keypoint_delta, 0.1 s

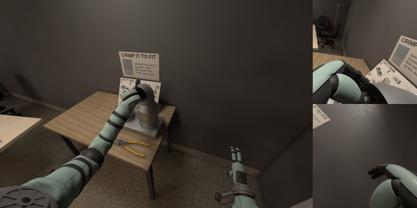R 317 524 275, 25 57 78, 18 -82 55, 81, tips 13 -21 98, 17 100 98, 3 100 99. L -151 349 623, 34 43 84, 93 -3 -36, 1, tips 14 -31 104, 18 -45 105, 3 -44 105. Base. Head 23 31. Camera 712, -2 58 81, 100 3 0

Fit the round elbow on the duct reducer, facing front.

R500500500t500500500i500500500m500500500 L500500500518499493482500507t500512500i500489500m500486499 B500500500 E499501
